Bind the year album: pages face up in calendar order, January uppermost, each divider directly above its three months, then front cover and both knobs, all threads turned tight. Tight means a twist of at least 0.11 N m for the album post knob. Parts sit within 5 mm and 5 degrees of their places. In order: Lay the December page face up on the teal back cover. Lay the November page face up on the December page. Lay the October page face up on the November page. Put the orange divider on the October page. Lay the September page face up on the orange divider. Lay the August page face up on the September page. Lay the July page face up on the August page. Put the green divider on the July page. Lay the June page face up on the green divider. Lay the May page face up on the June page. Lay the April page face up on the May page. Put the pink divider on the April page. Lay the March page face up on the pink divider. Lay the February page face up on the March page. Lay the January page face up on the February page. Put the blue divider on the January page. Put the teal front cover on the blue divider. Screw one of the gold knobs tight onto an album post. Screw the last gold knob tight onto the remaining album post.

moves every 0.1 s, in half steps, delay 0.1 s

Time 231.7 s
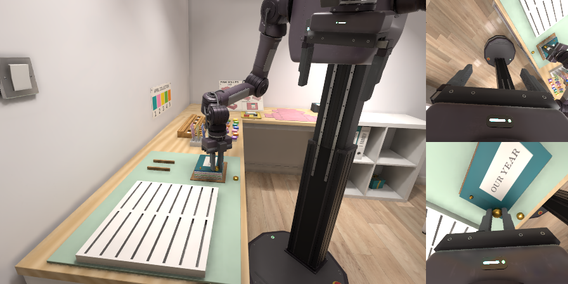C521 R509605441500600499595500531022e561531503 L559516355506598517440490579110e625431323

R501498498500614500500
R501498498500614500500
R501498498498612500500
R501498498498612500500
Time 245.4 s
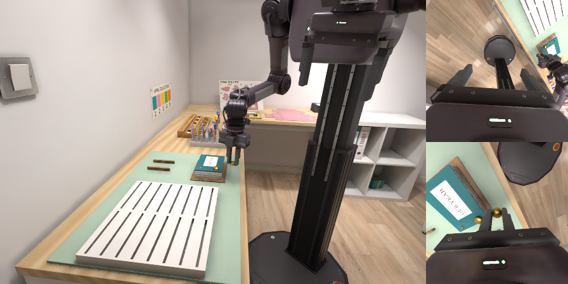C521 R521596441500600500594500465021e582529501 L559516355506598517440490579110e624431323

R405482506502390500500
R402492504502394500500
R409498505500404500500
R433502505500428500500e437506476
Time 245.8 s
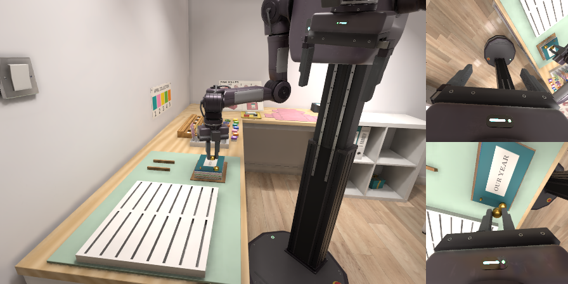C521 R500594441501600500591499542021e569534482 L559516355506598517440490579110e625431323

R458504506500452502500e457502502
R482506504499476502500
R497506503
hold
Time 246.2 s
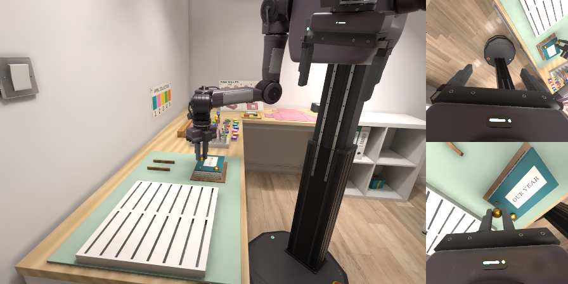C521 R494595442500600500579500561021e564534484 L559516355506598517440490579110e625431323

hold
hold
R502500501
hold
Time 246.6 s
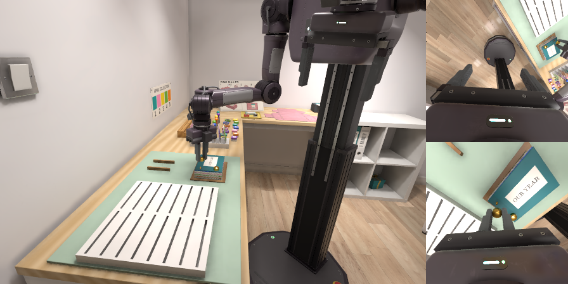C521 R494596442500600500579500561021e563534484 L559516355506598517440490579110e625431323

hold
hold
hold
R497512505
R494526508
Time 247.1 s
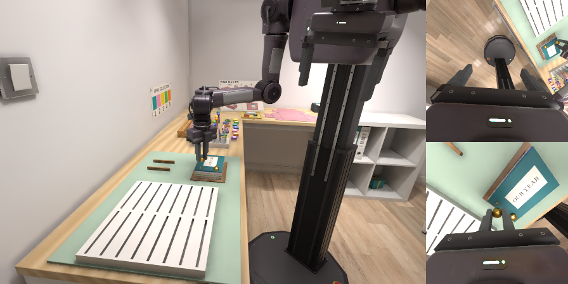C521 R494596442500600500579500561021e562534486 L559516355506598517440490579110e625431323

R496532507
R499528506
R501516504
R500504502
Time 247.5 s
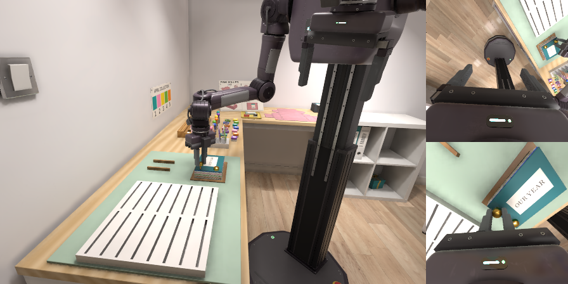C521 R493603443500600500579500561021e558533493 L559516355506598517440490579110e625431323

hold
hold
hold
hold
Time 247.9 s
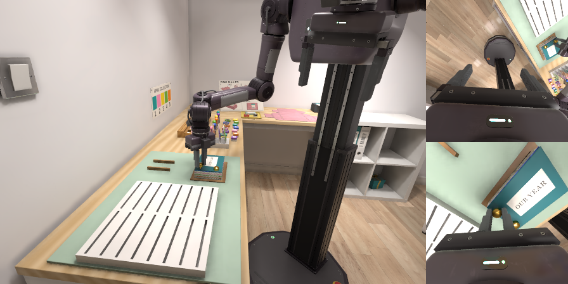C521 R493603443500600500579500561021e558533493 L559516355506598517440490579110e625431323

R502498501
hold
hold
R502498500
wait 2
R502500501
R502504501
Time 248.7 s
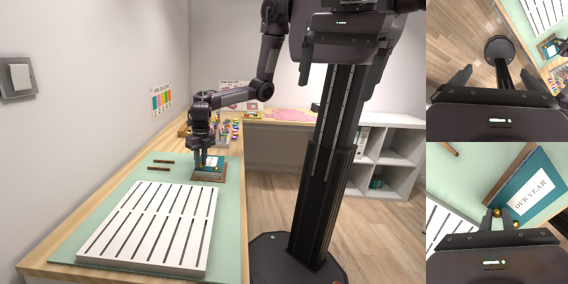C521 R493603443500600500579500561021e558533493 L559516355506598517440490579110e625431323

R501508504
R501510504
hold
hold
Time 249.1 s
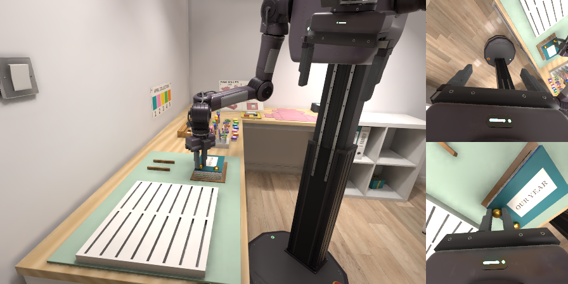C521 R493604443500600500579500561021e557532494 L559516355506598517440490579110e625431323

R502500501500550500500
R502500501500600500500
R502500501500616500500
R502500501500618500500
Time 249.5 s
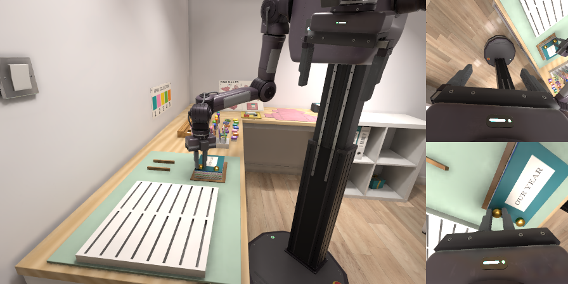C521 R493604443500600500598500518021e564533491 L559516355506598517440490579110e625431323

R502500501500620500500
R502500500498620500500
R502500500498620500500
R502500500498620500500
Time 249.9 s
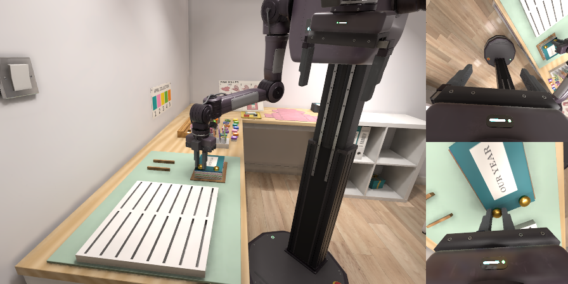C521 R493604443500600500576500434021e570533488 L559516355506598517440490579110e625431323

R502500500498618500500
R502500500498618500500
R502500500498618500500
R502500500498618500500
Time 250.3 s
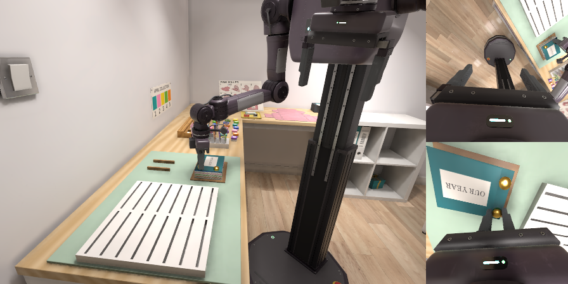C521 R493604443499600500496500400021e572533485 L559516355506598517440490579110e625431323

R502500500498618500500
R502500500498618500500
R502500500498618500500
R502500500498610500500
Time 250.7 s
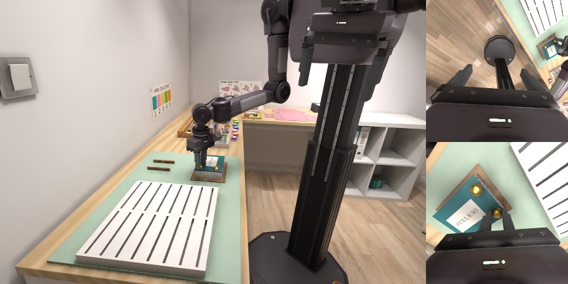C521 R493604443500600501419500441021e572533480 L559516355506598517440490579110e625431323

R502500500498568500500
hold
hold
R502500500498498500510
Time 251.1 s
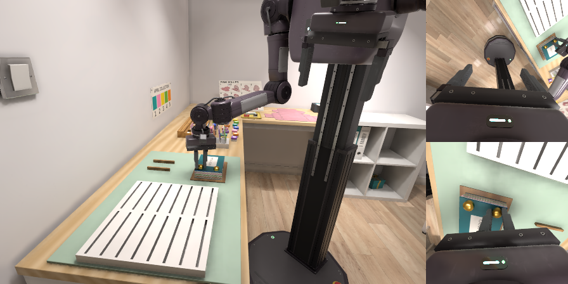C521 R493604443500600500402500479021e572533478 L559516355506598517440490579110e625431323

R502500500498498500507
hold
hold
R500500502500492500500
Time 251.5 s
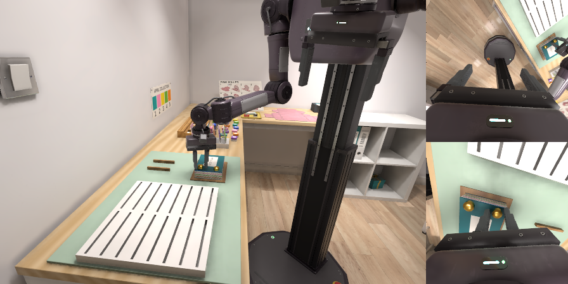C521 R494605443500600500402500479031e572533477 L559516355506598517440490579110e625431323

R500498502500452500500
R500498502500408500500
R501498504500388500500
R500498502498386500500
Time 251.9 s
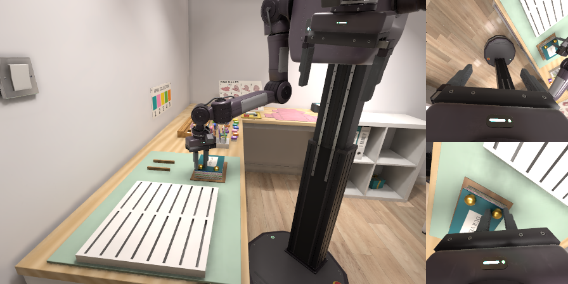C521 R493605443500600500422500437028e573533481 L559516355506598517440490579110e625431323

R500500502498386500500
R500500502500386500500
R502500501500386500500
R500498502500386500500
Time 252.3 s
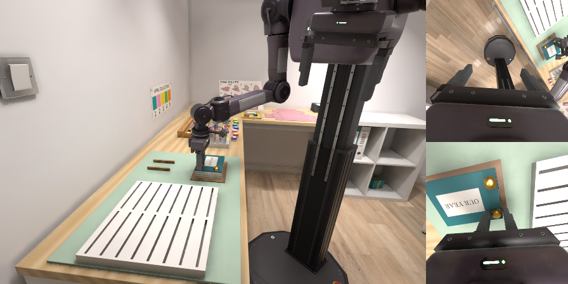C521 R493605443500600500499500400028e572533485 L559516355506598517440490579110e625431323

R500498502500386500500
R500498502500386500500
R502500501500386498500
R502500501500386498500
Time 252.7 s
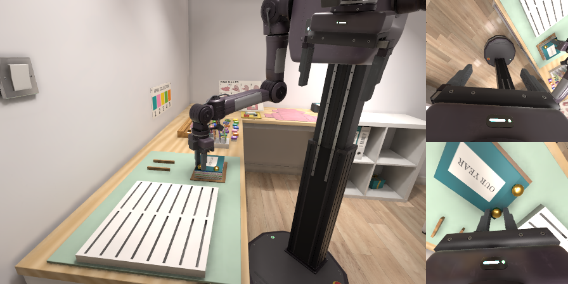C521 R493605443500600500576500435028e569533488 L559516355506598517440490579110e625431323

R500500502500386500500
R500498502500386500500
R500498502500384498500e454498513
R500498502500386498500
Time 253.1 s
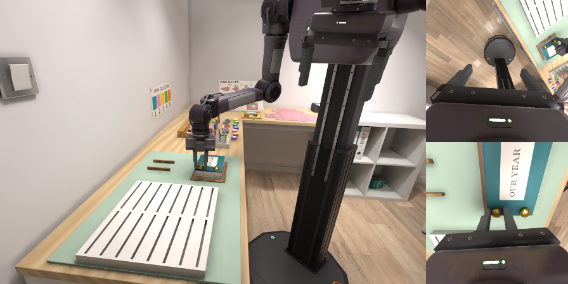C521 R494605443500600501599500517028e562533491 L559516355506598517440490579110e625431323

R500498502500386500500
R502500500500386500500
R502500501500386498500
R502498501500386498500e437480529
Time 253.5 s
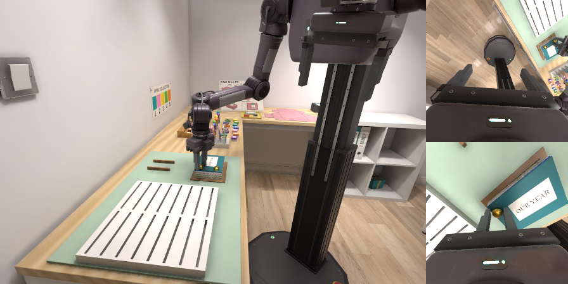C521 R493605443499600501550499587028e549530499 L559516355506598517440490579110e625431323

R500498502500386498500
R500498500500388500500e441474528
R502498501500388500500
R502498501500386498500e451472519
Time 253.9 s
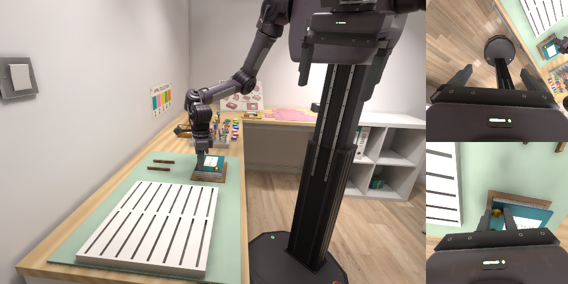C521 R493605443499600501465499594028e536524506 L559516355506598517440490579110e625431323

R500498500500386498500
R502500500500394498472
R502498501500434500500
R502498501498478500500
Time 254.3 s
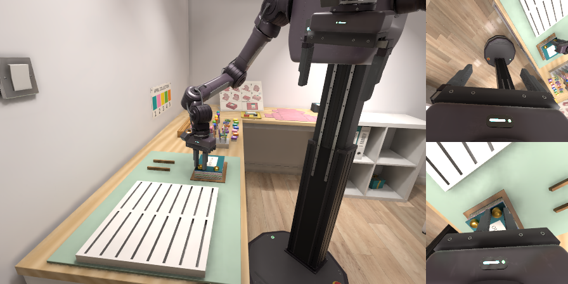C521 R493605443499600501409499541028e528519509 L559516355506598517440490579110e625431323

hold
hold
R502498500500500500500
R502498500500508500500
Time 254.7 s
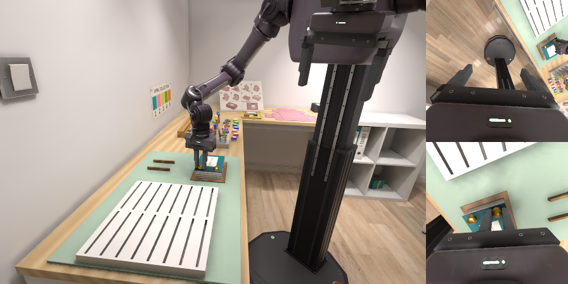C521 R493605443499600500407499537021e528518509 L559516355506598517440490579110e625431323

R502498500500550500500e520516487
R502498500500594500500
R502498500500612500500e544532478
R502498500500616502500
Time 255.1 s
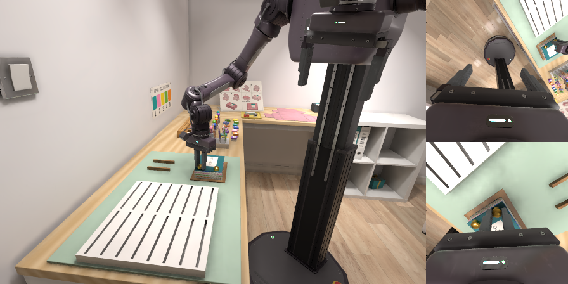C521 R493605443500600500434499575021e535523506 L559516355506598517440490579110e625431323

R502498500500616502500e551530470
R502498500498616500500
R502498500500616500500e557528462
R502498500500616500500
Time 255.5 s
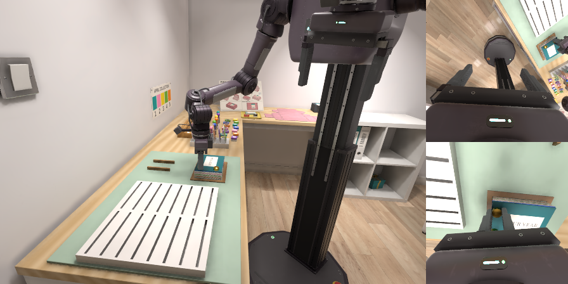C521 R493605443500600501516499599021e547529500 L559516355506598517440490579110e625431323

R502498501500616500500
R502498501500616500500e557516462
R502498501500616500500
R502498501500616500500
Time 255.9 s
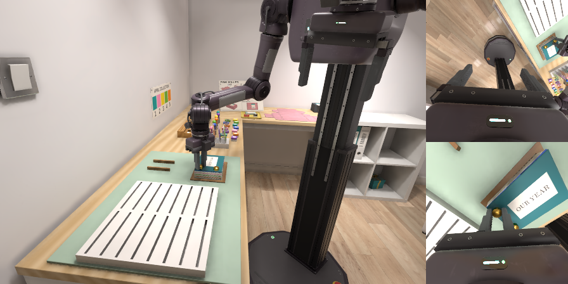C521 R493605443501600500587499550021e559533492 L559516355506598517440490579110e625431323

R502498501500614502500
R502498501500614500500
R502498501500616500500
R502498501500616500500
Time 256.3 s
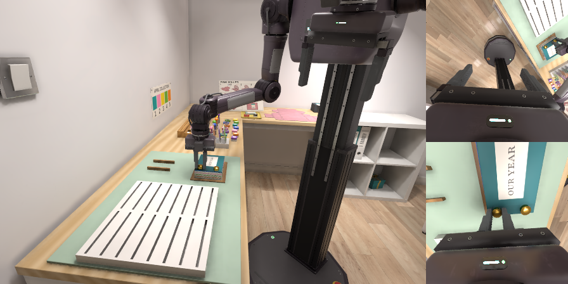C521 R493605443501600500593499465021e567533489 L559516355506598517440490579110e625431323

R502498501500616500500
R502498501500616500500
R502498501500614500500
R502498501500614500500
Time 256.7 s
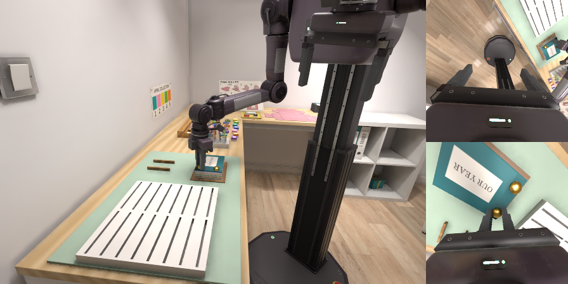C521 R493605443500600499531499405021e572533486 L559516355506598517440490579110e625431323

R502498501500616500500
R502498500500616500500
R502498500500614500500
R502498500500614500500
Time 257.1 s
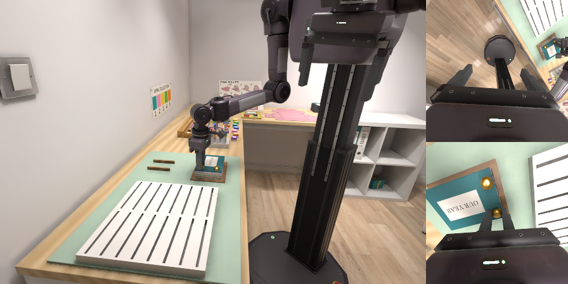C521 R493605443500600499447499415021e573533482 L559516355506598517440490579110e625431323

R500498500500616500500
R500498500500608500500
R500498500500566502500
R500498500500522500500
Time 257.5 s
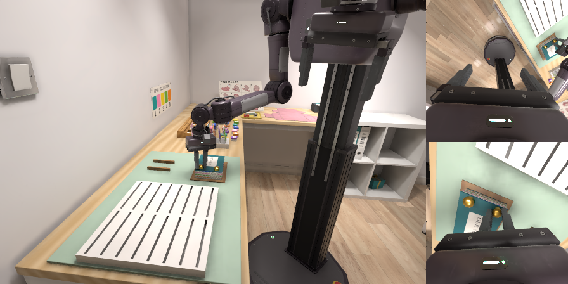C521 R494605443500600500402500480021e573533477 L559516355506598517440490579110e625431323

hold
hold
hold
hold
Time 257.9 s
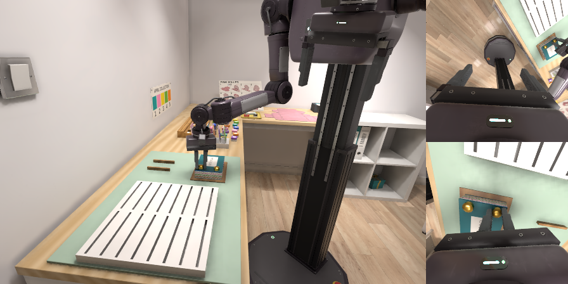C521 R493605443500600500401500484021e573533477 L559516355506598517440490579110e625431323

hold
R500496500
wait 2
R500496500500500502510
R500496500500500502507
R500496500500500500500
hold
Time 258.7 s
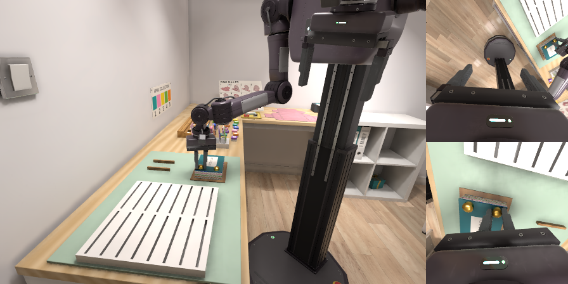C521 R493604443499600500401499484031e572533477 L559516355506598517440490579110e625431323

R501502504500492500500
R501500504500452500500
R503500503500408500500
R500500502500388500500
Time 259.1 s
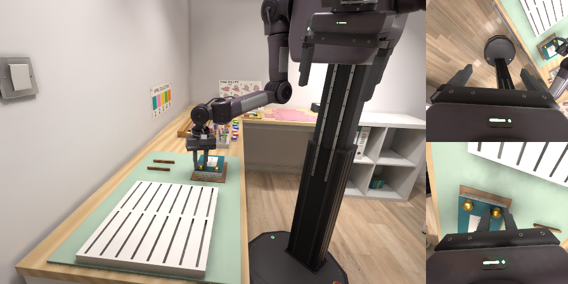C521 R493605443499600500409500460028e573533480 L559516355506598517440490579110e625431323

R500498502498386500500
R500498502498386500500
R502500501500386500500
R502500500500386500500
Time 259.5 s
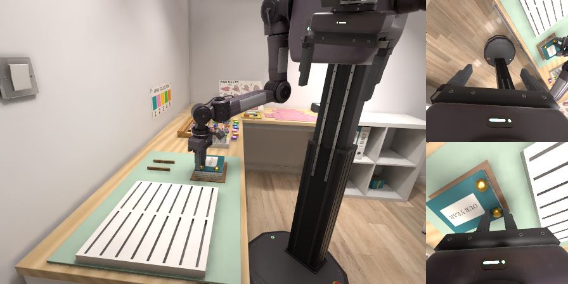C521 R493605443499600499473499404028e573533484 L559516355506598517440490579110e625431323

R500498502500386500500
R500498502498386500500
R502500501498386500500
R502500501500386500500
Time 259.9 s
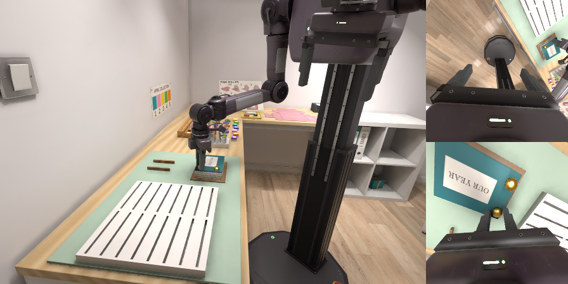C521 R493605443500600499556499417028e571533487 L559516355506598517440490579110e625431323

R502498501500386500500
R500498502500386500500
R500498500500386500500
R502500500500386500500e454498515
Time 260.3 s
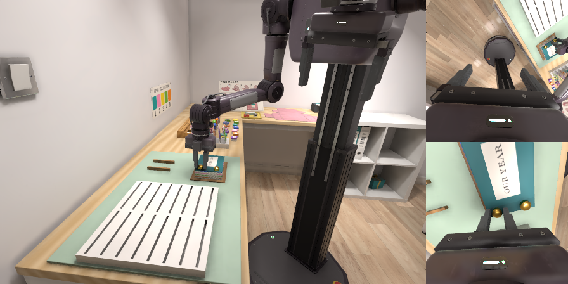C521 R493605443500600500600500490028e565533490 L559516355506598517440490579110e625431323

R502500501498386500500
R500498502498386500500
R500498502500386500500
R500498502500386500500
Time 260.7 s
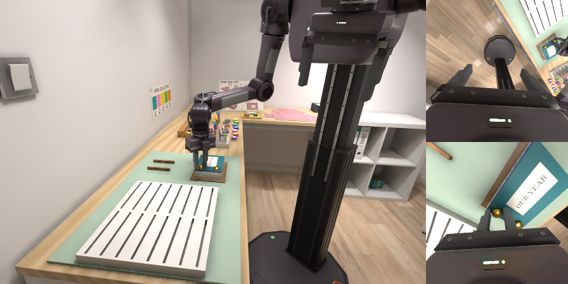C521 R493605443500600500571500570028e553532496 L559516355506598517440490579110e625431323

R502498501500386500500
R502500501500388500500e439476528
R500500502500386500500
R502498501500386500500e445474521
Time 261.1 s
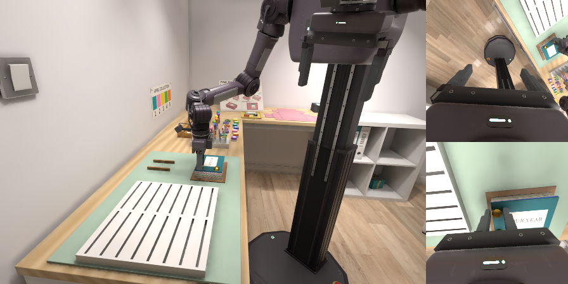C521 R493605443500600500492500600028e540526504 L559516355506598517440490579110e625431323

R502498501500386500500
R502498500500386500500
R500498500500394500472e460474511
R500498500500434500500
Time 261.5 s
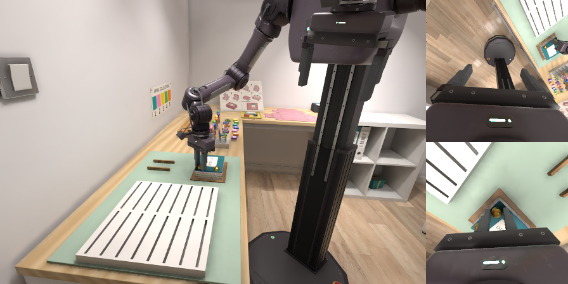C521 R493605443499600501419499558028e530520508 L559516355506598517440490579110e625431323

R502498501
hold
hold
hold
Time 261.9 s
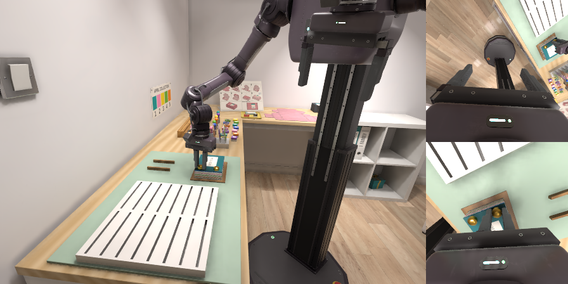C521 R493605443499600501409499541022e529519508 L559516355506598517440490579110e625431323

R500498502500508500500
R500498502500548500500
R500498500500592500500e533524482
R502498500500612500500
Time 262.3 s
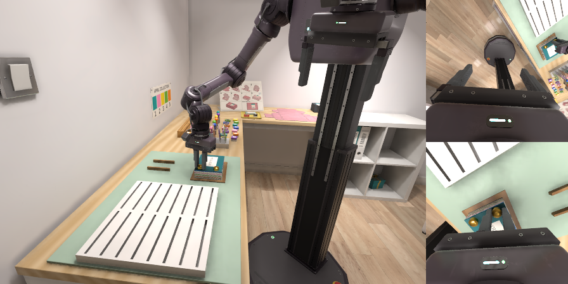C521 R493605443500600501422499563022e532522507 L559516355506598517440490579110e625431323

R502498500498616500500e548530475
R502498500498616500500
R502498500500616500500e554530465
R502498500500616500500
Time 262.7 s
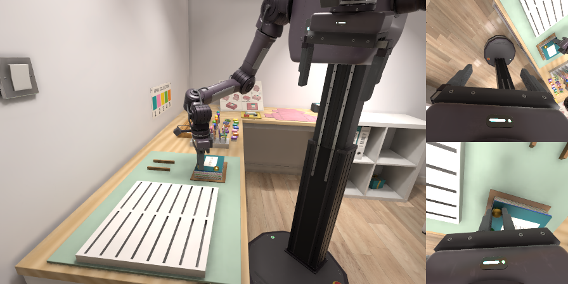C521 R493605443500600500499500600022e544528501 L559516355506598517440490579110e625431323

R502498500500616500500
R502498500500616500500
R502498500498616500500
R502498500498616500500
